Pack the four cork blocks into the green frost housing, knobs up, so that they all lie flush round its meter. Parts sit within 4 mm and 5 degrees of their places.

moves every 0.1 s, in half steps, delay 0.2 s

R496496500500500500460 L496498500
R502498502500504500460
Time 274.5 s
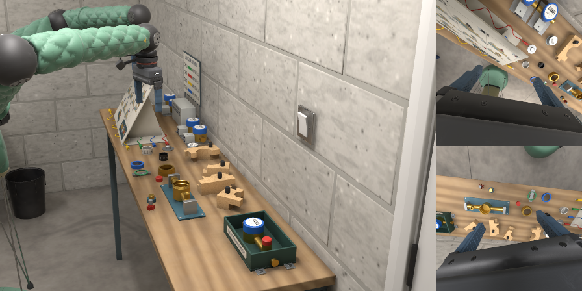C520 R447622658500600500439500579110e382562550 L426619771500600500561500421110e324580845

R512502506500510498460
R528518513500522498460
R546536521502536498475
R565550529502548496500
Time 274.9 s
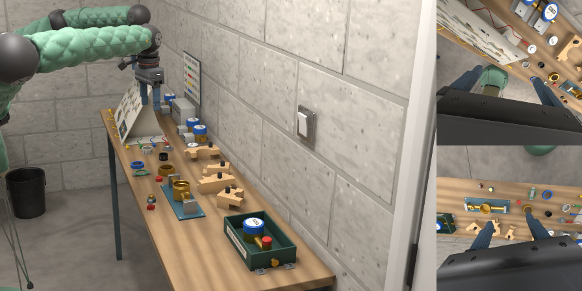C520 R452625660501600500449500586043e384561552 L426619771500600500561500421110e324580845

R577560532502558494500
R581562534502560494500e562468577
R585564536502564494500
R585562536502564492500
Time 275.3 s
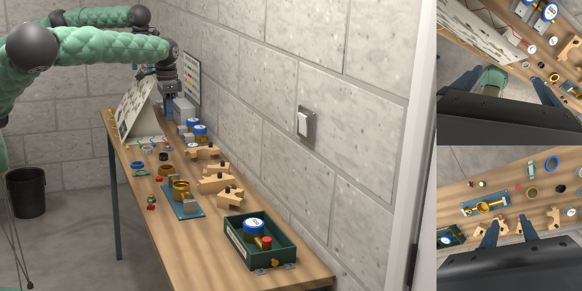C520 R467638666503600500484501599043e395555564 L426620771500600500561500421110e324580845

R585564536500564492500
R587566534500566492500
R591568536500568492500e579488626
R585566534498564494500
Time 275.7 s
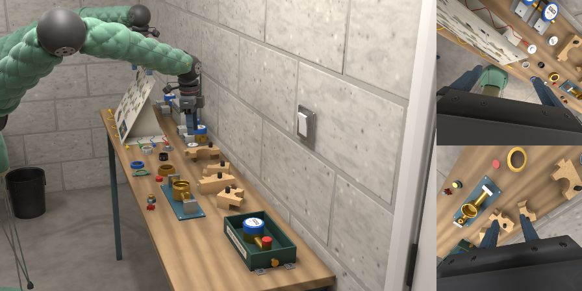C520 R489655675507600496539501592043e408549584 L426619771500600500561500421110e324580845

R573560532498554494500
R557556525500544494500
R538544515500530496500
R520532508500518498500
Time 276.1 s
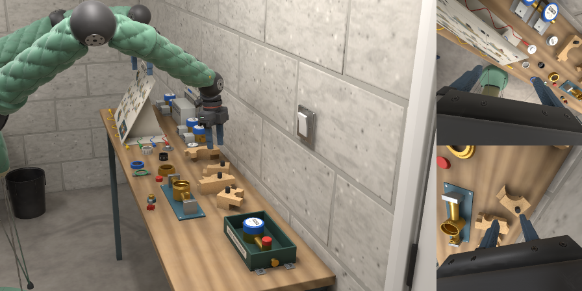C520 R505669682508599492570501571043e420549606 L426620771500600500561500421110e324580845

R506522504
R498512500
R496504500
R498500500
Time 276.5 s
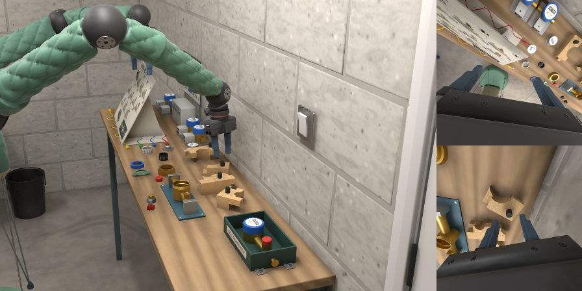C520 R506674682508599491574500568043e423551611 L426619771500600500561500421110e324580845

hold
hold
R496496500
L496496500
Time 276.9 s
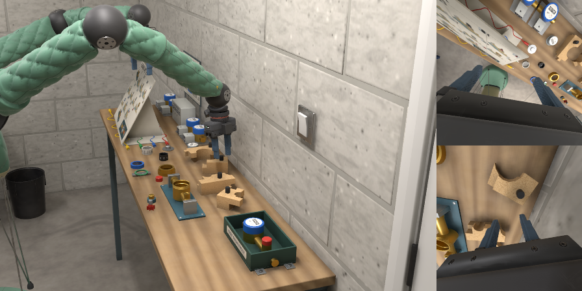C520 R507674683508599491573500568043e424552611 L426619771500600500561500421110e324580845

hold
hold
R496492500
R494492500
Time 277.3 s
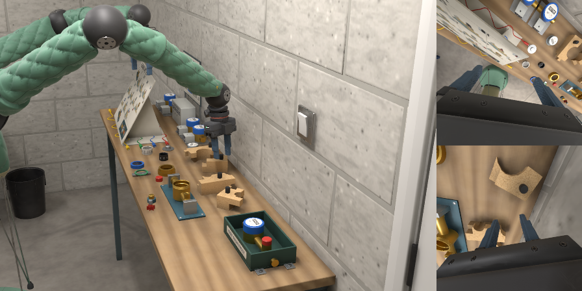C520 R506674682508599491573500568043e424552611 L426619771500600500561500421110e324580845

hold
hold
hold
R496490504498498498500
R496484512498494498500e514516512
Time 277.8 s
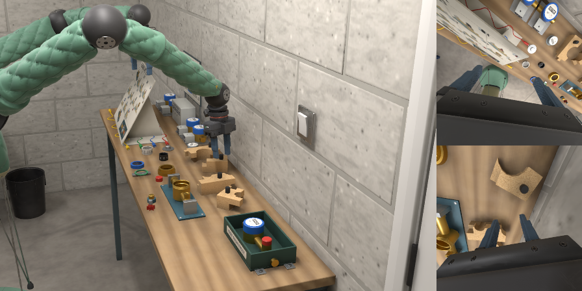C520 R506674682508599491573500568043e423551611 L426619771500600500561500421110e324580845

R497476524496490496500e516522508
R497474532494486494500e516514520
R495476542494480492500
R493484548494478492500e521510540
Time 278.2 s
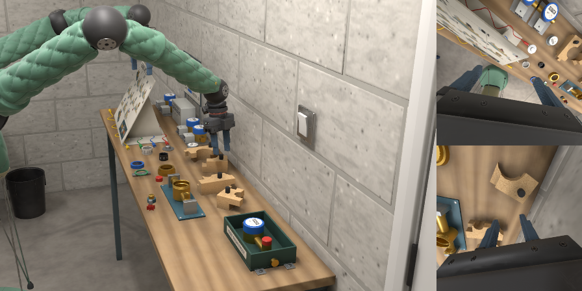C520 R506670687512599489568500573043e424552611 L426619771500600500561500421110e324580845

R495494546494478492500e525526529
R497500538494482492500e525526527
R497508526498488494500e525526525
R496514516500494496500e524530517
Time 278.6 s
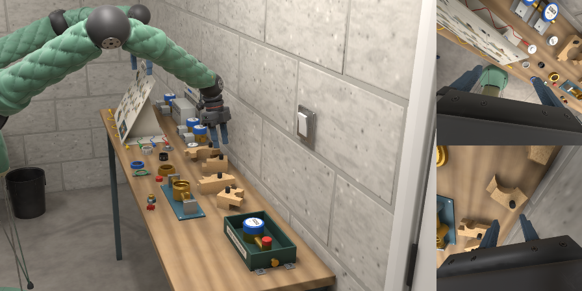C520 R506669697520597487555500583043e426553615 L426619771500600500561500421110e324580845

R496516506500498498500e524536509
R496512502e522534507
R498506498e518526510
R498502500
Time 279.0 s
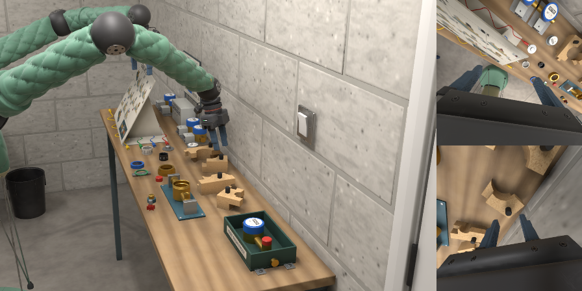C520 R505673699521597487554500584043e428557615 L426619771500600500561500421110e324580845

hold
hold
hold
hold
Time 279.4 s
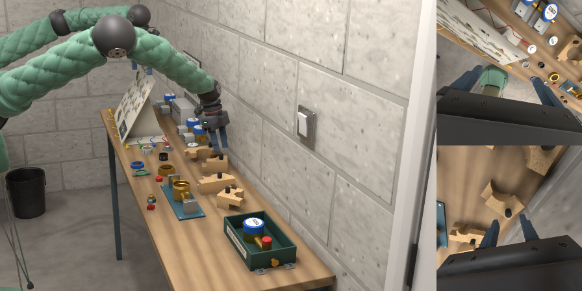C520 R506674699521597487554500584043e429558614 L426619771500600500561500421110e324580845

R498508498498500500486
R498520498
R498526500
R498524500
R496516500
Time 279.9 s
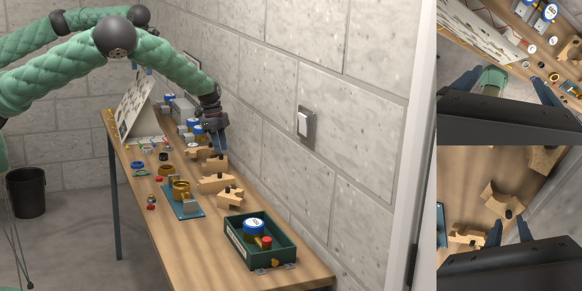C520 R506677699521597486554501584029e430560616 L426619771500600500561500421110e324580845

R496510500
R496502500
hold
R498496500500500500470
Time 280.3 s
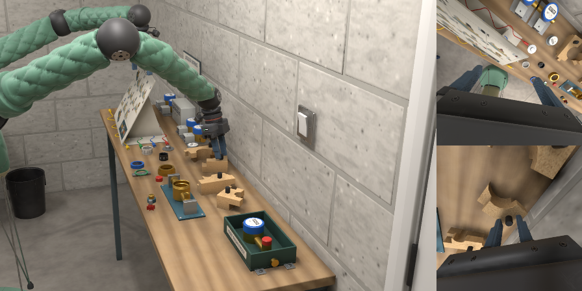C520 R506681699521597486554500584029e431561617 L426619771500600500561500421110e324580845

hold
hold
hold
hold
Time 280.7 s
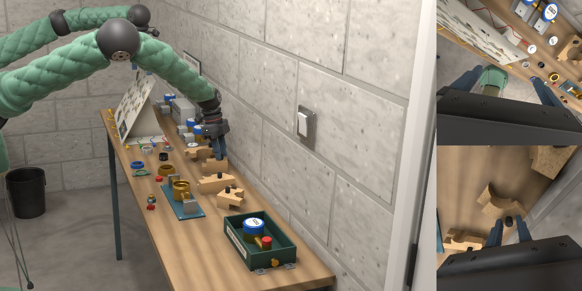C520 R506682699520597486554501584014e431561617 L426619771500600500561500421110e324580845

hold
R496482500
R496464500
R494440498500498500500
R492422494500496500500 L496496500
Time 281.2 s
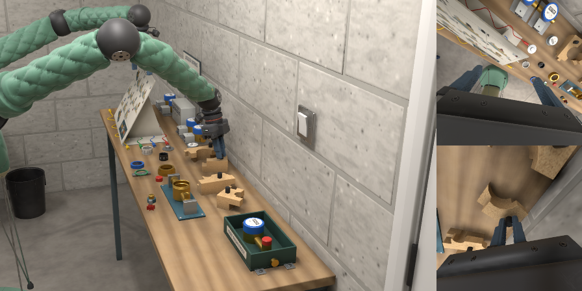C520 R506680699521597486554500584014e430560616 L426619771500600500561500421110e324580845

R490416482500490500500
R487426466500484500500
R497450444500474500500
R512472426500464500500
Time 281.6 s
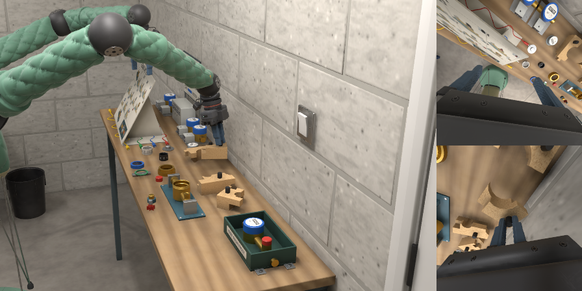C520 R504663695522597488548500588014e424556606 L426619771500600500561500421110e324580845

R524490405500454500500
R530496393500448500500
R533496387498446500500
R533494389498446498500
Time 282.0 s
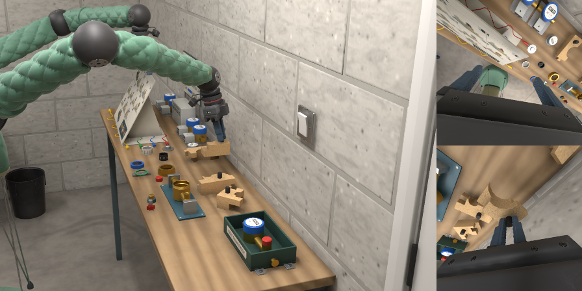C520 R508659678524597495521500598014e418566583 L426619771500600500561500421110e324580845

R531494389500444498500
R529496383500444500500
R529496383498444500500
R527496383498444498500
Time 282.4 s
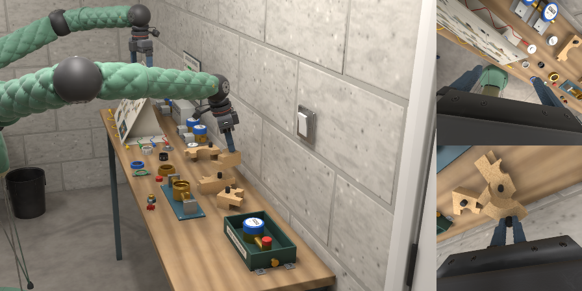C520 R516659654524597506479499598014e411587561 L426619771500600500561500421110e324580846

R523496381498446500500
R519496378498444500500e485610468
R517494380498444500500e492604482
R517496380500444500500
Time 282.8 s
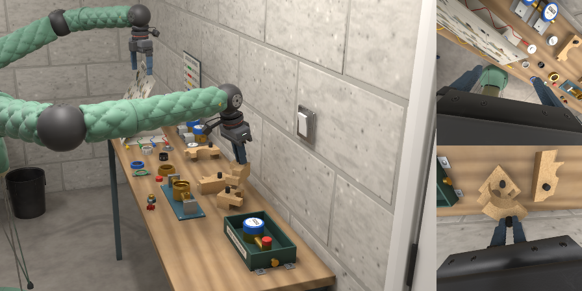C520 R523660629519597514442500581014e405614550 L426619771500600500561500421110e324580846

R517496386498446500500
R515494390498448498500
R510490404498456498500
R506492422498464498500
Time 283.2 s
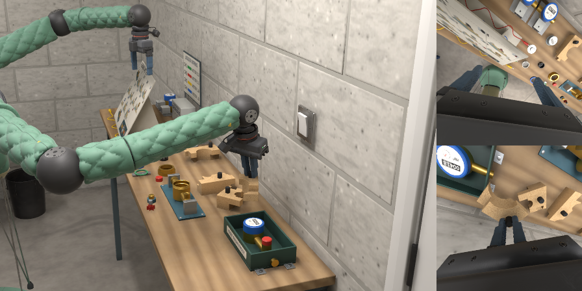C520 R530660601510597522411499546014e405629549 L426619771500600500561500421110e324580846

R503494440498474500500
R497500460498484500500
R494512480500492498500
R490522492500496498500
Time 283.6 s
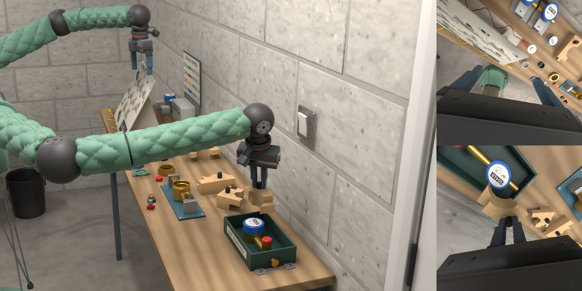C520 R533660588505597523404499527014e405618549 L426619771500600500561500421110e324580846

R488522494
R486512496
hold
hold
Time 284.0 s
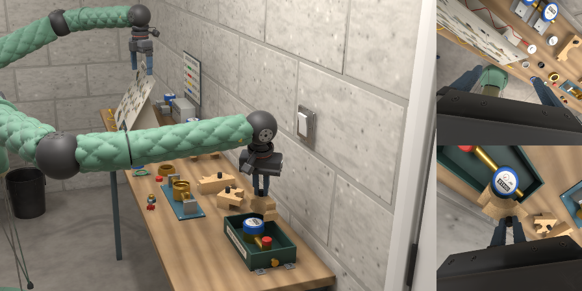C520 R534665587506597523403500525014e405620549 L426619771500600500561500421110e324580846

hold
R486496498
hold
hold
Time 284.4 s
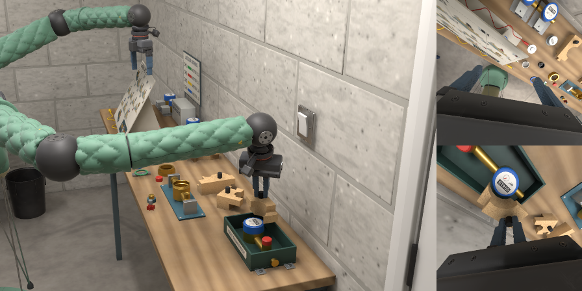C520 R534666587506597523403500525014e405620549 L426619771500600500561500421110e324580846

hold
hold
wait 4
R482496496
R480498496500502500500
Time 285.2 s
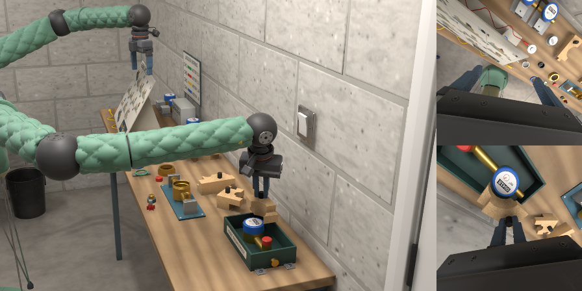C520 R534666587506597523403500525014e405620549 L426619771500600500561500421110e324580846

R482504496
R484506498
R484508498
R484508498
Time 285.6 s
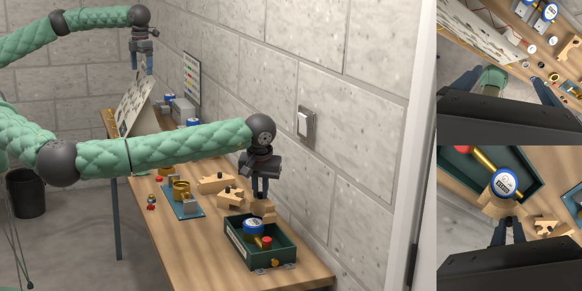C520 R533667587506597523403500526014e405625549 L426619771500600500561500421110e324580846

R484508498
R484506498
R484508498
R484508498
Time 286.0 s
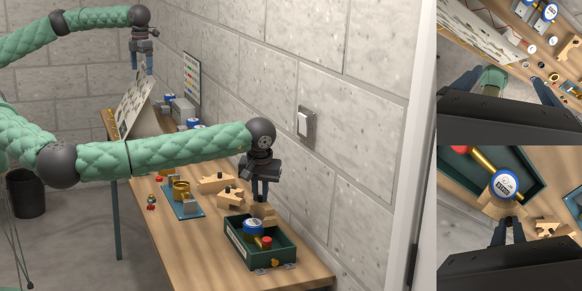C520 R533669587506597523403500526014e405626549 L426619771500600500561500421110e324580846

R484506498
R484506500
R484506500
R484506498
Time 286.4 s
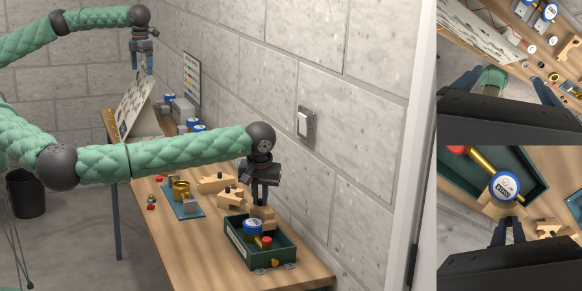C520 R533672587506597523403499526014e405627549 L426619771500600500561500421110e324580846

R484506498
R484506498
R484506498
R482506498
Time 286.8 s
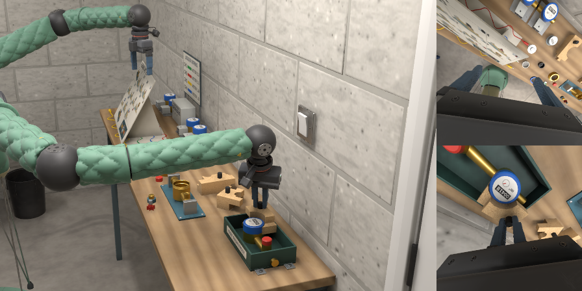C520 R533675587506597523403499526014e405627549 L426619771500600500561500421110e324580846

R482506498
R484506500
R484504500
R482504500
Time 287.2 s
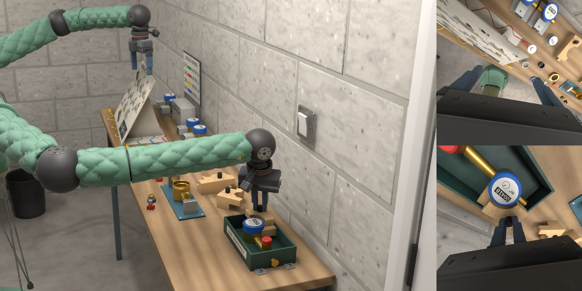C520 R533677587506597523403499526014e405627549 L426619771500600500561500421110e324580846

R482508498
R482506498
R482504498
R484500498
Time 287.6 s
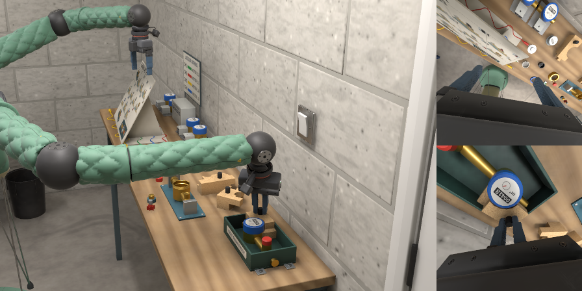C520 R533679587506597523403499526014e405626549 L426619771500600500561500421110e324580846

R484498498e504468500
Re502482500
hold
R486496500e506460504
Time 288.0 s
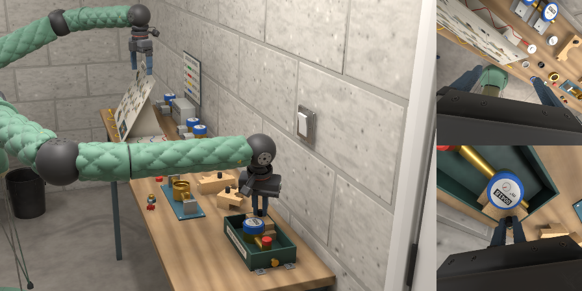C520 R533680587506597523403500526014e405626549 L426619771500600500561500421110e324580846

Re506462504
hold
hold
hold
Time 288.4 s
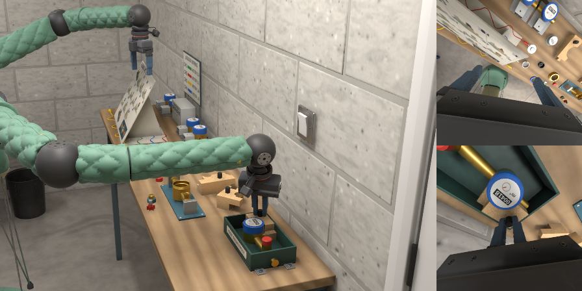C520 R533680587506597523403500526014e405626549 L426619771500600500561500421110e324580846

hold
R486496498500500500510
R484496498
hold
hold
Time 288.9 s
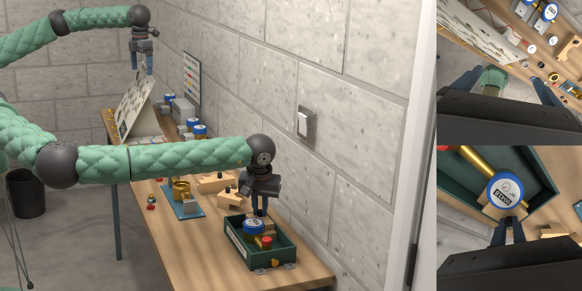C520 R533680587506597523403500526024e405626549 L426619771500600500561500421110e324580846

hold
hold
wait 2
R484494498
hold
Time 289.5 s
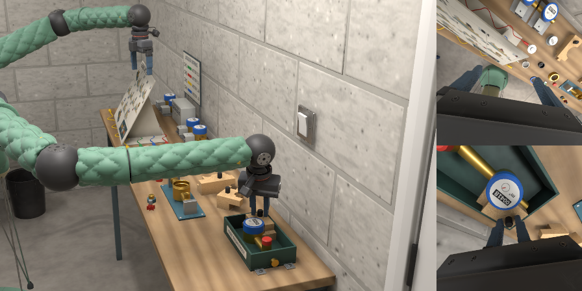C520 R533680587506597523403500526024e405627549 L426619771500600500561500421110e324580846

hold
hold
R486484500
R486472500
